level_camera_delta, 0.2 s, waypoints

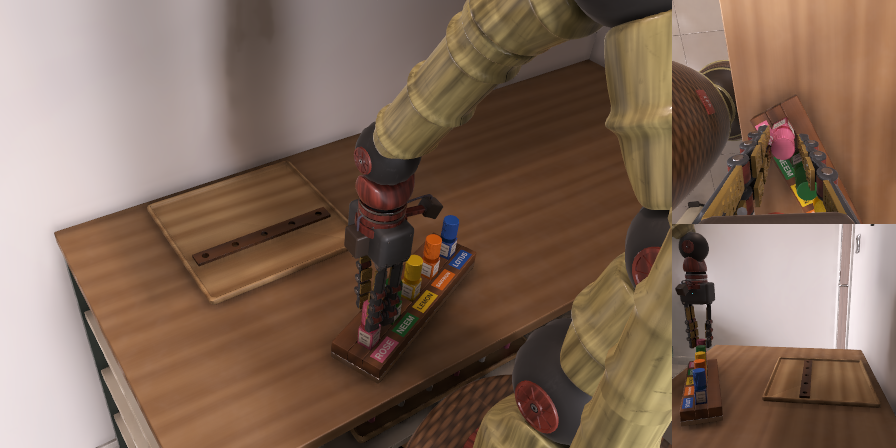R 84 763 714, 0 100 0, -49 0 87, 34. Base. Camera 878, 3 65 76, 100 -4 0

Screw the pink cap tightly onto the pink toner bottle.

R501500499500444500500 B500500500
